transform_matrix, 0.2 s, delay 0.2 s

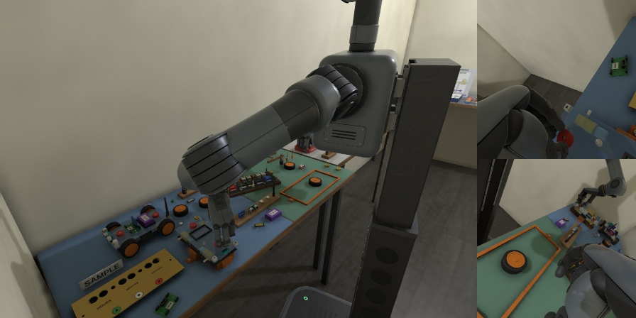R 267 -369 122, 0 1 -100, 12 99 1, 31, tips 17 14 109, 27 79 110, 6 44 75, -13 40 67. L 335 307 79, 2 -1 -100, 77 -64 2, 13, tips 16 -33 123, 25 -63 125, 6 -62 125, -13 -41 67. Base. Camera -37 802 632, 46 -78 -42, -87 -49 -4
right matrix: -0.993 0.117 -0.004 0.267 0.117 0.993 0.006 -0.369 0.005 0.005 -1.000 0.122; gripper: 0.031; thumb: 0.017 0.014 0.109; index: 0.027 0.079 0.110; middle: 0.006 0.044 0.075; ring: -0.013 0.040 0.067
left matrix: 0.643 0.766 0.016 0.335 0.766 -0.643 -0.006 0.307 0.005 0.016 -1.000 0.079; gripper: 0.013; thumb: 0.016 -0.033 0.123; index: 0.025 -0.063 0.125; middle: 0.006 -0.062 0.125; ring: -0.013 -0.041 0.067
base: 0.000 0.000 0.000

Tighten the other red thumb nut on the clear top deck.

right thumb: 0.017 0.013 0.109; index: 0.027 0.079 0.111
left matrix: 0.492 0.871 0.011 0.335 0.871 -0.492 0.000 0.307 0.006 0.010 -1.000 0.094; gripper: 0.012; thumb: 0.017 -0.032 0.124; index: 0.025 -0.060 0.124
